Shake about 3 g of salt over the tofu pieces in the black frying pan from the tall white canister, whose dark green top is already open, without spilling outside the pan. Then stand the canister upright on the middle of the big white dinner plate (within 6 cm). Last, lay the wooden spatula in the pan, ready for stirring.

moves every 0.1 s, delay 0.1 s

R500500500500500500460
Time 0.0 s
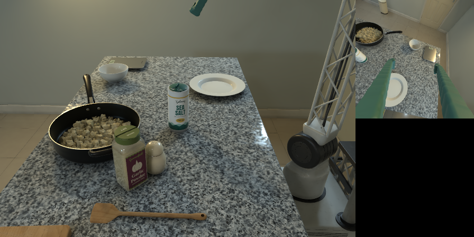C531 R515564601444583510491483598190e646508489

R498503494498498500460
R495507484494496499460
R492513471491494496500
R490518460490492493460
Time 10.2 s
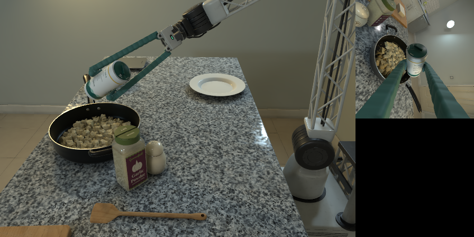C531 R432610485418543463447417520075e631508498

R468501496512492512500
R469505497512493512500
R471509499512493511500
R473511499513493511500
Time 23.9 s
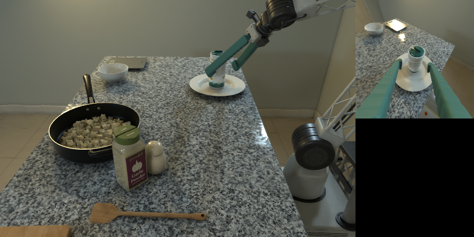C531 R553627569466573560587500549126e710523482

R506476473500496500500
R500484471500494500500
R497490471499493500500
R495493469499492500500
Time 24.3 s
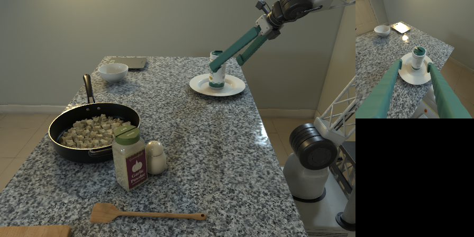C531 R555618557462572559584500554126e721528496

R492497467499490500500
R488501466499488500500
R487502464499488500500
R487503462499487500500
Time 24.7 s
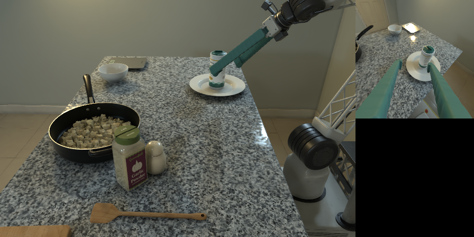C531 R551617544454571553576500566126e725531514

R486504461499486500500
R486504459499485500500
R485504456498485501500
R484503454498484501497
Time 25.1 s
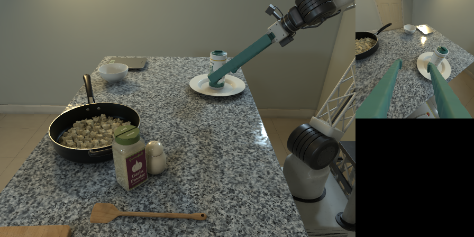C531 R545618527444570544562500579126e721532531

R483503450498482500500
R482504446499481500490
R481504444499481501500
R480505445498482502485
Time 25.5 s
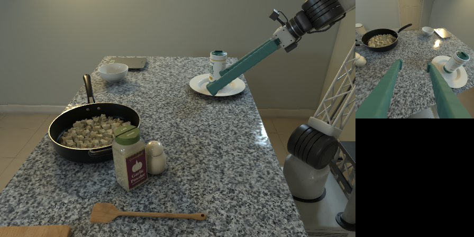C531 R537619506434569530541500591119e714532545

R481504445498482502500
R481504444499483502490
R481503444499484502500
R480503445499484503488
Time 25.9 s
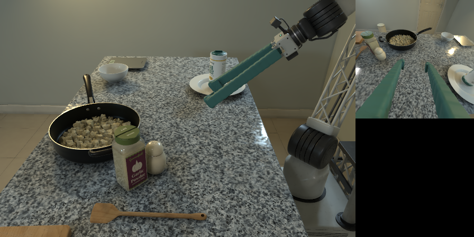C531 R529620483427567514519500598100e705529550

R480503445498485504500
R480503445498486504488
R480503445499488504500
R479503446499489505489
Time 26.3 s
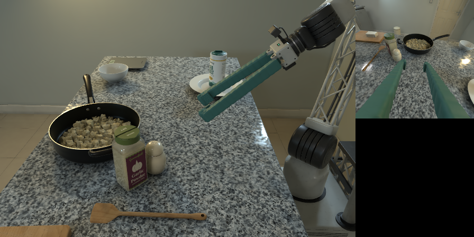C531 R519621457422562499499501600083e690523547

R479503446499489505500
R479502446498490506490
R478502446498491506500
R478503446498491506489
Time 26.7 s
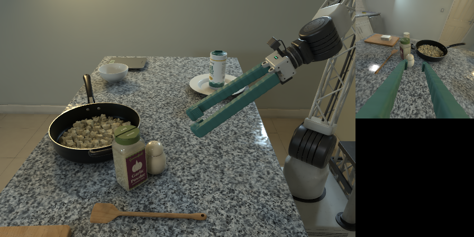C531 R511621438418557490488501599069e679518541

R478502446498491506500
R478502447498491507491
R478502447498492507500
R477502447498492507500
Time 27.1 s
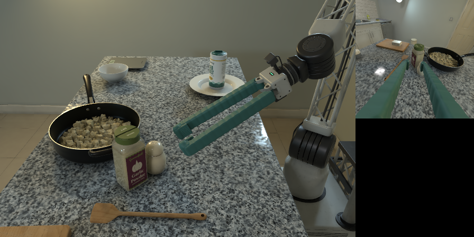C531 R502622415415549481478500598055e665513527

R475503448498492508500
R474505450497493508500
R472507452496494509500
R469509455496495510500
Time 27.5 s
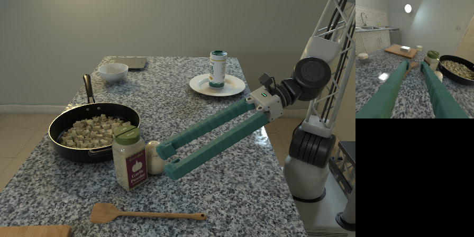C531 R491624394413540472470500595055e650509510

R469512465495497510500
R469514474494499510500
R471515482495501509500
R474518488496504509500
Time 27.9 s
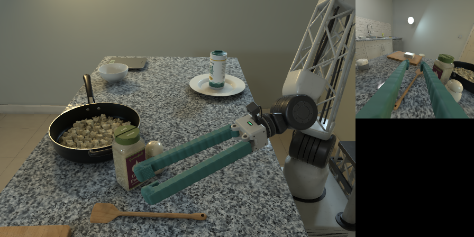C531 R478629380409526468467502594055e632509487

R477519494496507509500
R479520497496508508500
R490520503498512506500
R503521507500517503500
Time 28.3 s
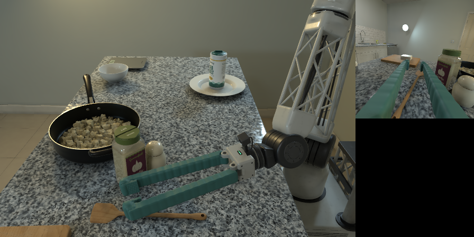C531 R468637377404515476476504597055e614513463

R513519509502519500500
R516515510503518497500
R515511508503514497500
R511508506502509498500
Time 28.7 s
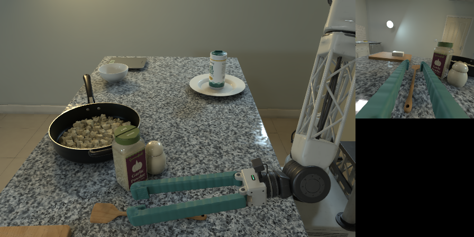C531 R473644381401516500500501600055e610519443

R506504503500505499500
R502501502500502499500
hold
hold
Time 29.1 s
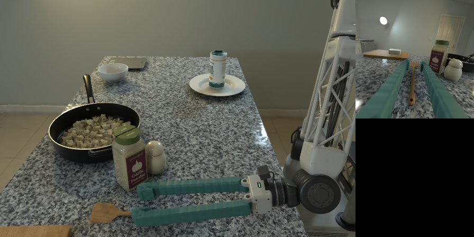C531 R475646382402517507507500600055e611520439

R500500500500500500481
R502502500
R503504499
R504504499
R503504500
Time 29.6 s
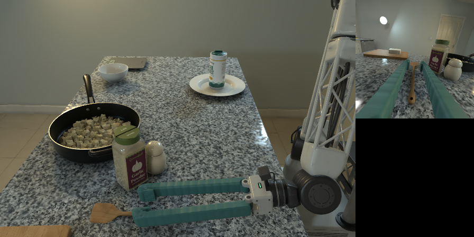C531 R476647382402517507507500600048e611521438

R503504500
R503505500
R502505500
R501505501
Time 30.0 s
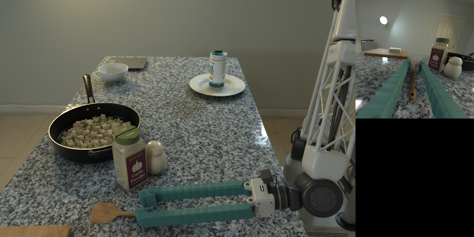C531 R478649381402517506507500600036e611521436

R500505501
R500506500
R500500500
hold
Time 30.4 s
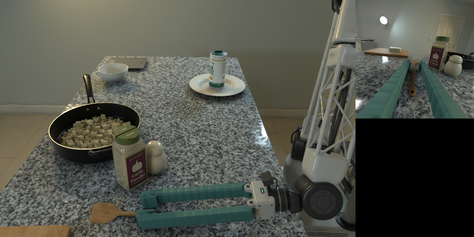C531 R478650381402517506507500600036e610522435

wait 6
R500501500500500500473
hold
hold
hold
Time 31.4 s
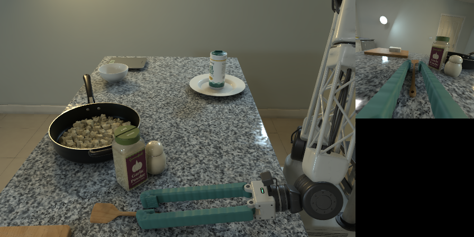C531 R478650381402517507507500600036e610522435

hold
hold
hold
hold
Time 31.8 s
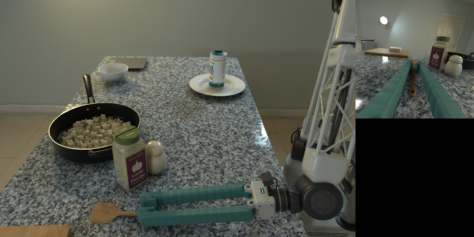C531 R478650381402517506506500600013e610522435

hold
hold
R497495501
R494488501
R488479502
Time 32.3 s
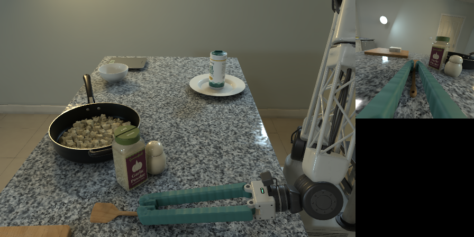C531 R477650381402517507507500600009e610522435

R481472501
R475467501
R471465502
R470465502
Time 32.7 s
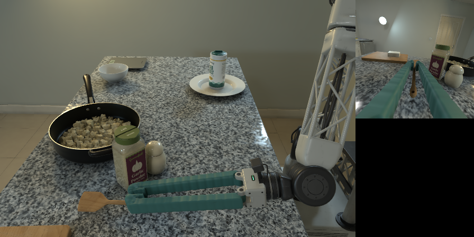C531 R470639382402518507507500600008e611519444

R471467502
R476471502500499501497
R481477502
R489488501
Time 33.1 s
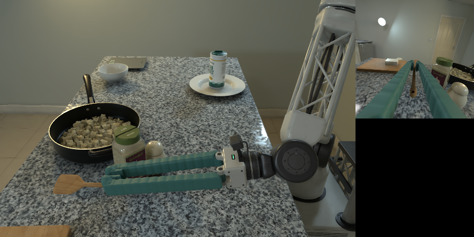C531 R458625383402518507507500600008e612516453

hold
hold
hold
hold
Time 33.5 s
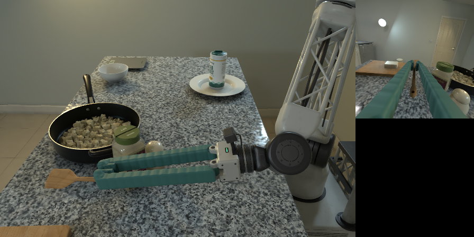C531 R455622383402518506506500600008e611516454

R500499500
hold
hold
hold
R493493502499500496500
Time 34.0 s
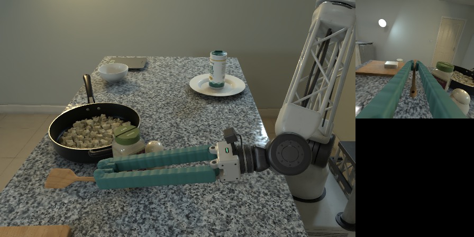C531 R455622383402517506506500600008e611516454

R485486503497501492500
R478478506496502488500
R474475507495502485500
R474473519495501485500
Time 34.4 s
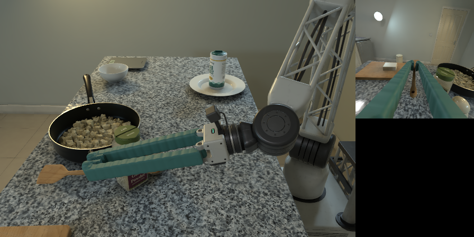C531 R447615385405531508509503600008e613514461

R476476531496500486500
R482481542497500489500
R487487548498500493500
R492493551499500496500
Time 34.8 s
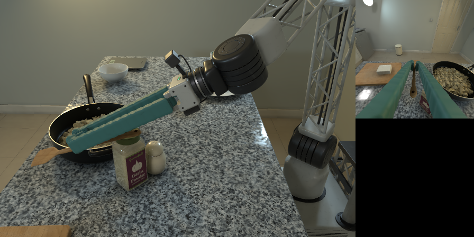C531 R438606399413549507511507599008e617511474

R494498552500501497500
R496501552
R497505552501502500500
R499508552502503502500
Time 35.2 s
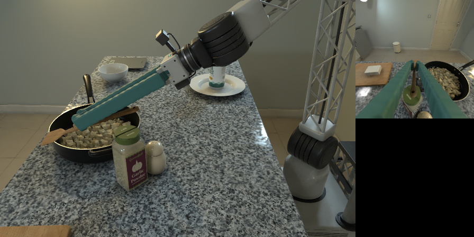C531 R436605421415552506511507599008e624509485

R500512551503504504500
R501515549504505505500
R502518548504506506500
R502520547504506507500
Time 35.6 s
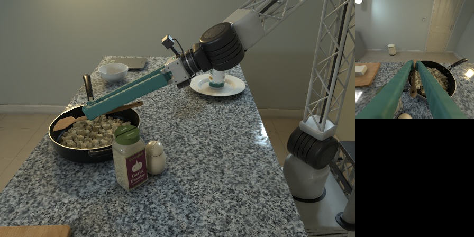C531 R436611443412547511515505599008e629509490

R502521546505506507500
R502524540505506506500
R501526534504505505500
R499529524
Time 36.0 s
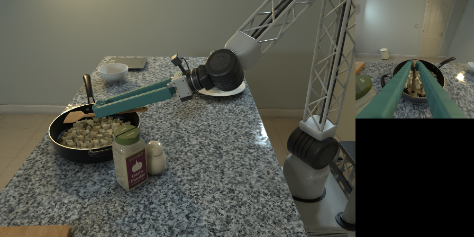C531 R437621461409537519521501598008e628509490

R499531515501502501500
R499528509
R499524505
R499518503
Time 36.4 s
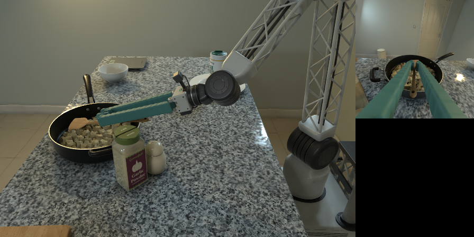C531 R437633467409534521523500597008e620510487

R500512500500501499500
R500506500
hold
hold
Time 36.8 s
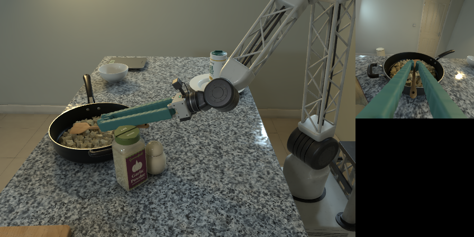C531 R436637467409535522523500597008e615510484

hold
hold
hold
hold
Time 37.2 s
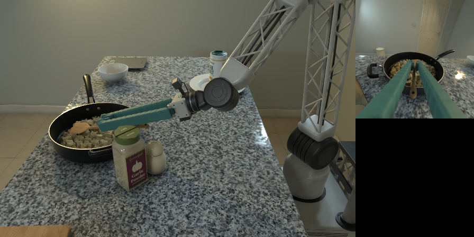C531 R436637468409535522524500597008e615510485

hold
hold
R500500500500500500527
hold
